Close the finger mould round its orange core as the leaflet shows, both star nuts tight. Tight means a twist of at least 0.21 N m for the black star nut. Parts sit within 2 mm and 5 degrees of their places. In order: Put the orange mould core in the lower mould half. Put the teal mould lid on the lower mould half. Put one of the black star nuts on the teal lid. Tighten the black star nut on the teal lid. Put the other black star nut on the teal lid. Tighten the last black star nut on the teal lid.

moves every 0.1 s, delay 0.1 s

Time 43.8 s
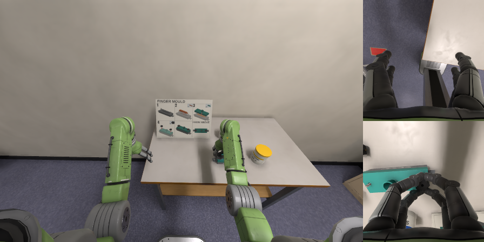C542 R561676355500600500401500517000t519496645i518507644m482507645r482496645e555629280 L440656335500600500599500515126t518574647i518426647m482426647r482574647e449618263

R500501501500557500500
R501500500500556500500
R501500500500556500500
R501501500500557500500
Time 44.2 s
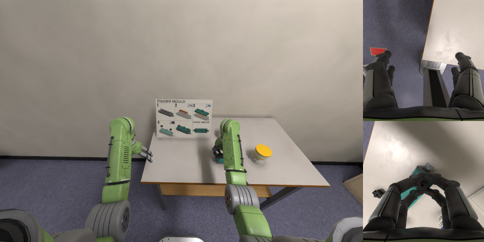C542 R562676356500600500447500585000t519496645i518506644m482507645r482496645e555633281 L440656335500600500599500515126t518574647i518426647m482426647r482574647e449618263

R501501499500557501500
R501501499500555501500
R501501499500544500500
R500500499500532500500
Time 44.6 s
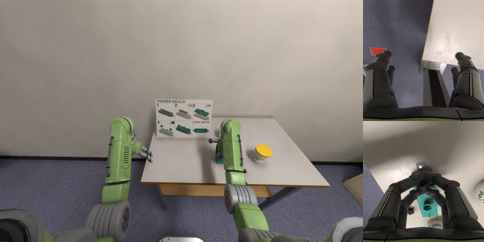C542 R562676356500600500526500597000t519496645i518506644m482507645r482496645e555636282 L440656335500600500599500515126t518574647i518426647m482426647r482574647e449618263

R500500499500518500500
hold
hold
Rr500518490
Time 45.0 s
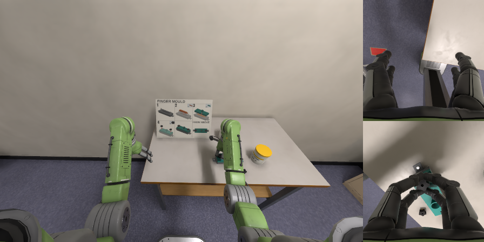C542 R562676356500600500547500588000t519496645i518506644m482507645r482496645e555637283 L440656335500600500599500515126t518574647i518426647m482426647r482574647e449618263

Rt499504497i500492496m500488494r500510494
Rt499492500i500504500m500502499r500496499
Rt499485501i500513502m500512501r500485501
Rt499484502i500515502m500513501r500484501
Rt500488502i500513503m500513502r500484502
Rt500496501i500506501m500506501r500488501
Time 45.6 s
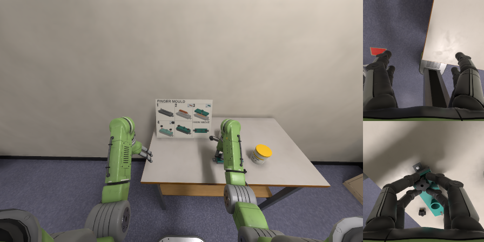C542 R562676355500600500546500589016t518483646i518515646m482515646r482486646e555637282 L440656335500600500599500515126t518574647i518426647m482426647r482574647e449618263

R500499499i500501500m500501500r500496500
R500499499500496500500t500501500r500501500
R500499499500477500500m500499500r500504500
R500498498500456500500
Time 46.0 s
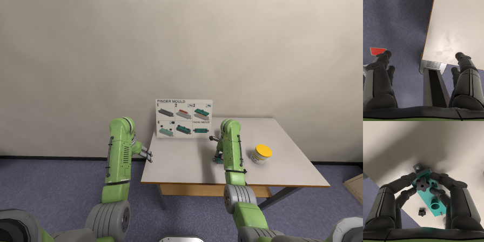C542 R562676355500600500544500590026t518479647i518521646m482521646r482476646e555637282 L440656335500600500599500515126t518574647i518426647m482426647r482574647e449618263

R500497497500446500500
R499496498501445500500
R499498498500445500500
R500499499500445500500e500489498 Le500501501
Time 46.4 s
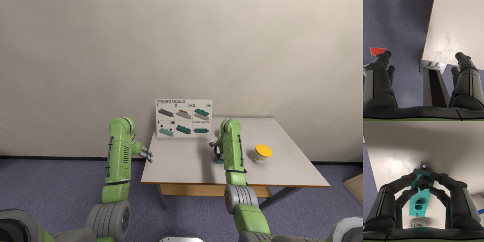C542 R562675355500600500473500596025t518479647i518521646m482520647r482480647e555635281 L440656335500600500599500515126t518574647i518426647m482426647r482574647e449618263

R500499499500445500500
R500499499500445500500
R500500499500444500500
R500499499500444500500
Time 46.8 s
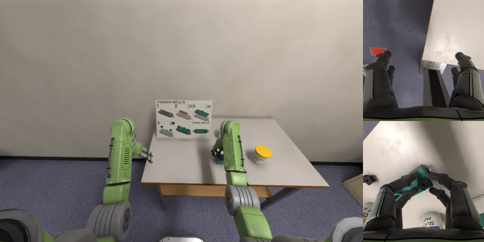C542 R562677355500600500411500546025t518479647i518521646m482520647r482480647e555632280 L440658335500600500599500515126t518574647i518426647m482426647r482574647e449620263

R500499498500445500500
R500499499500445500500
R500499499500445500500
R500499499501445500500
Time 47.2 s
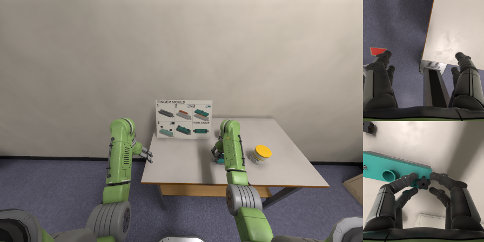C542 R562677355500600499406500465025t518479647i518521646m482520647r482480647e555629280 L440657335500600500599500515126t518574647i518426647m482426647r482574647e449620263

R500499499501444500500
R500499499500444500500
R500499499500445500500
R500499499500445500500
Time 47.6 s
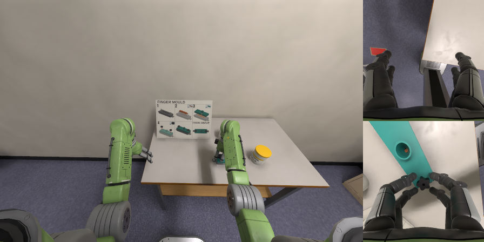C542 R562677355500600500463500407025t518479647i518521646m482520647r482480647e555626279 L440657335500600500599500515126t518574647i518426647m482426647r482574647e449620263

R500500499500444500500
R500500499500444500500
R500499499501445500500
R500499499501445500500
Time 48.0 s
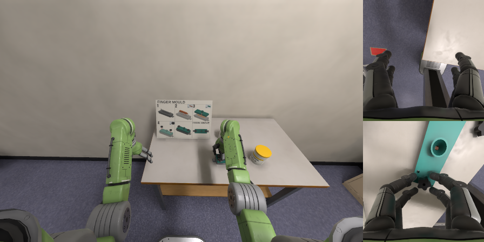C542 R562677355500600499544499410025t518479647i518521646m482520647r482480647e555622279 L440657335500600500599500515126t518574647i518426647m482426647r482574647e449620263

R500499498500445500500
R500499498500446500500
R500499499500456500500
R500500499500468500500
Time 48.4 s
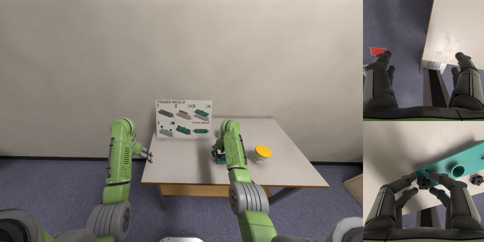C542 R562677355500600500596500471025t518479647i518521646m482520647r482480647e555619278 L440657335500600500599500515126t518574647i518426647m482426647r482574647e449620263

R500499500500483500500
hold
R500499499500499500500
hold
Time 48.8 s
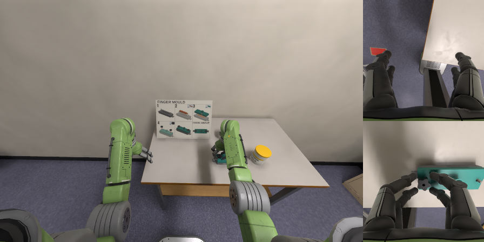C542 R562677355500600500600500500025t518479647i518521646m482520647r482480647e555618278 L440657335500600500599500515126t518574647i518426647m482426647r482574647e449620263

hold
R500499499500502500500t500503500i500498500m500497500r500503500
R500499499500503500500t500506500i500496500m500495500r500505500
R500499499501504500500i500496500
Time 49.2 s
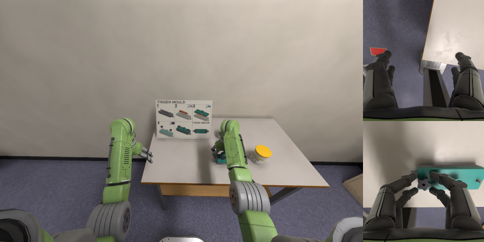C542 R562677355500600500600500500024t518480647i518520646m482520647r482480647e555618278 L440657335500600500599500515126t518574647i518426647m482426647r482574647e449620263

R500500498501507500500t500506500i500496500m500495500r500505500
R500499498500516500500t500506500i500496500m500495500r500505500
R500499499500526500500t500506500i500496500m500495500r500505500
R500499500500539500500t500506500i500496500m500495500r500505500
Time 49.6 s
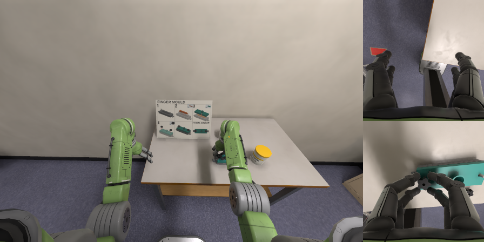C542 R562677355500600500599500486012t518487647i518516646m482514647r482486647e555619278 L440657335500600500599500515126t518574647i518426647m482426647r482574647e449620263

R500499499500551500500t500506500i500496500m500499500r500505500
R500499500500556500500t500503499i500496500m500500499r500505500
R501500500500557500500t500500499i500495500r500506500
R501500499500558500500t500500499i500495500
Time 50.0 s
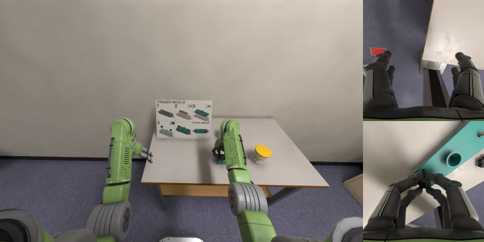C542 R562677355500600500567500426003t518492648i518511646m482513647r482491647e555622278 L440657335500600500599500515126t518574647i518426647m482426647r482574647e449620263

R501500498500558500500t500508497i500494497m500491497r500507496
R501500498500558500500t500519491i500482490m500477490r500519489
R501500498500558500500t500528484i500471481m500467481r500530479
R501499498500558500500t500528483i500469479m500470481r500532478
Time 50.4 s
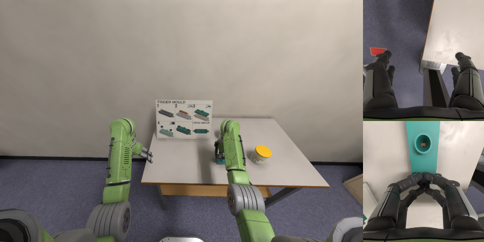C542 R562677355500600500487500401000t519492647i518508646m482507644r482494646e555626279 L440658335500600500599500515126t518574647i518426647m482426647r482574647e449620262

R500499497500557500500t499526485r500533478
R499498497500557500500t498521487i500469480
R499499498500558500500r500533477
R499499498500558500500
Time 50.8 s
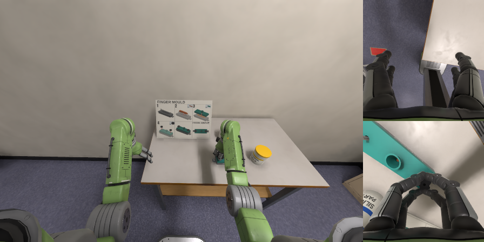C542 R562677355500600500417500445000t521499644i518507645m482504643r482494646e555630279 L440657335500600500599500515126t518574647i518426647m482426647r482574647e449620262

R499499498499557501500
R498499498500558501500i500468479
R498499499500558500500
R498499499500557500500
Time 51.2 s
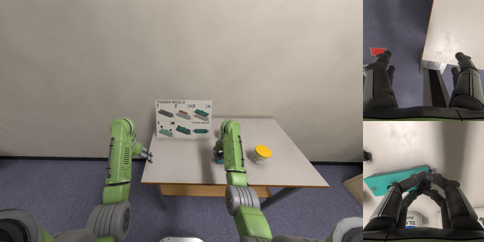C542 R562677355500600500404500528000t522499645i518508645m482504643r482494646e555633280 L440657335500600500599500515126t518574647i518426647m482426647r482574647e449620262

R498499499500557500500
R498499500500558500500
R498499500500558501500
R499499500500557501500
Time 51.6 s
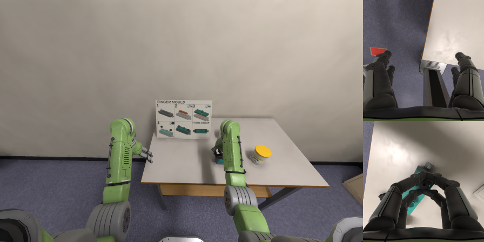C542 R562677355500600500458500591000t522499645i518508645m482504643r482494646e555636281 L440657335500600500599500515126t518574647i518426647m482426647r482574647e449620263

R499499501500555500500
R499499501500545500500
R499499501501533500500
R500499501501517500500
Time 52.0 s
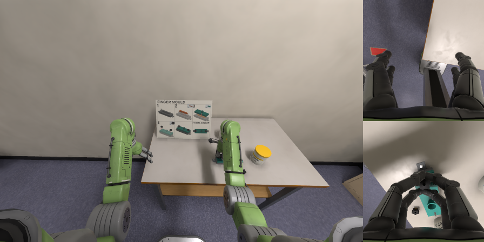C542 R562677355500600499534501594000t522499645i518508645m482504643r482494646e555639283 L440657335500600500599500515126t518574647i518426647m482426647r482574647e449620263

R500498501500506500500
hold
hold
R500499499500500500500
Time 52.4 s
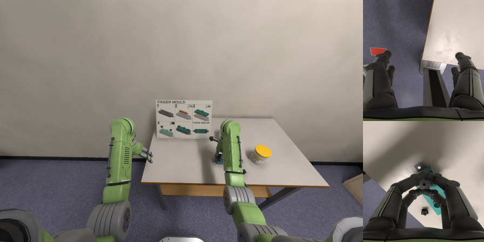C542 R562677355500600499550501587000t522499645i518508645m482504643r482494646e555639282 L440657335500600500599500515126t518574647i518426647m482426647r482574647e449620263

hold
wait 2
R500499499500500500500
hold
hold
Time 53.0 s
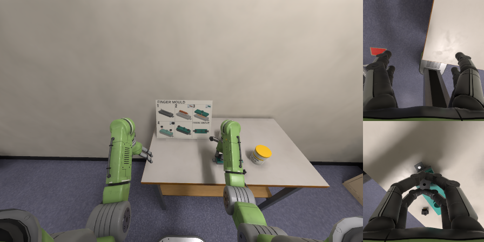C542 R562677354500600499550501587000t522499645i518508645m482504643r482494646e555639282 L440657335500600500599500515126t518574647i518426647m482426647r482574647e449620263

Rt497520486i500469479m500474482r500532477
Rt498519486m500475482
R500499500500498500500t497515488i500474483m500480485r500526481
R500499501501496500500t498500496i500491494m500496496r500509493
R500498501501491500500t498484501i500510501m500514502r500489500
R500497500501486500500t498478503i500517503m500520504r500483502
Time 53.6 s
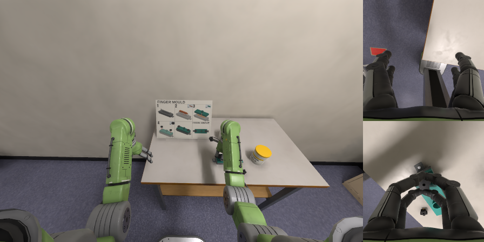C542 R562677355500600500546500589000t521497642i518507644m482504642r482492645e555639282 L440657335500600500599500515126t518574647i518426647m482426647r482574647e449620263

R499497499501473500500t498477504i500519504r500483503
R499499499500456500500t498489502i500511502m500512503r500487502
R499500499500446500500t499498501i500503501m500503502r500497501
R500499499500442500500t499503500i500498500m500500501r500502500
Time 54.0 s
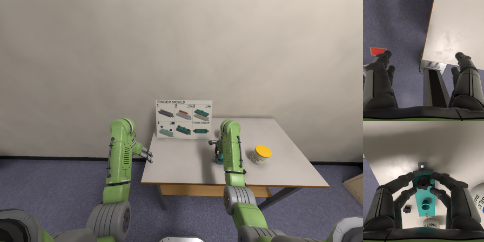C542 R562677355500600500498500600033t519475646i518524647m482523646r482476647e555638282 L440657335500600500599500515126t518574647i518426647m482426647r482574647e449620263

R500500498500442500500t500504500m500498500
R501500499500442500500i500497499m500498500r500503499
R500499499500442500500t500502500
R500499499500441500500m500498500r500502500
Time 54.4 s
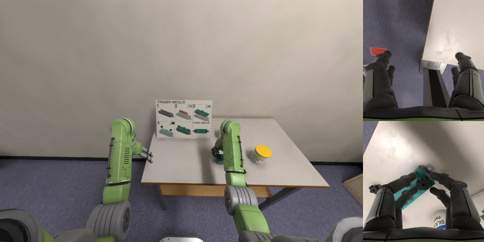C542 R562677355500600500422500563027t519479646i518521647m482521647r482479647e555636281 L440657335500600500599500515126t518574647i518426647m482426647r482574647e449620263

R500499499500441500500t500501500i500499500r500501500
R500499499500442500500i500499500r500501500
R500499499501442500500
R500499499501442500500t500501500i500499500m500499500r500501500
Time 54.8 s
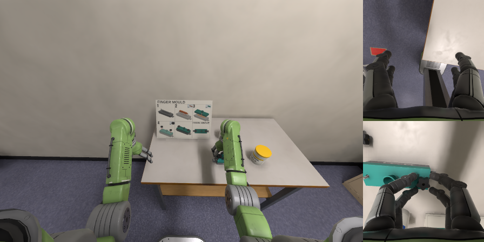C542 R562677355500600499402500481024t519480646i518520647m482520647r482480647e555633280 L440657335500600500599500515126t518574647i518426647m482426647r482574647e449620263

R500499499500442500500
R500500498500441500500
R500499499500441500500
R500499499500442500500
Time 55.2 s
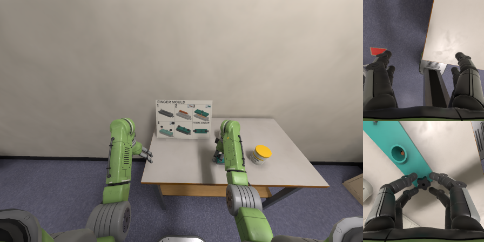C542 R562677355500600500452499412023t519481646i518520647m482519647r482481647e555630280 L440657335500600500599500515126t518574647i518426647m482426647r482574647e449620263

R500499499501442500500
R500499499501442500500
R500499499500442500500
R500499499500442500500
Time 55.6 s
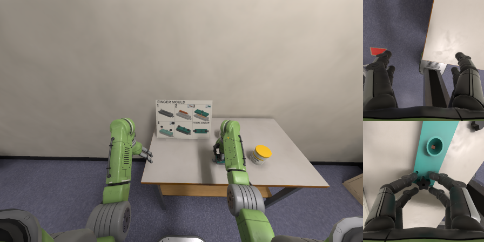C542 R562677355500600500536500407023t519481646i518519647m482519647r482481647e555626279 L440657335500600500599500515126t518574647i518426647m482426647r482574647e449620263

R500499499501441500500
R500499499501441500500
R500499499500450500500
R500499499500462500500
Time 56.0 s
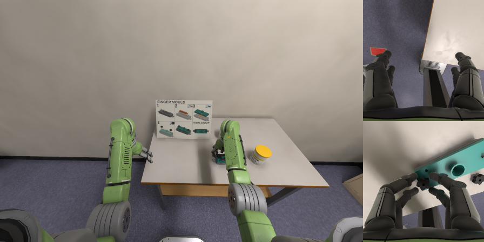C542 R562677355500600500594500467023t519481646i518519647m482519647r482481647e555623278 L440657335500600500599500515126t518574647i518426647m482426647r482574647e449620263

R500499499500477500500e500492500 Le500501501
R500500499500490500500
hold
R500500498
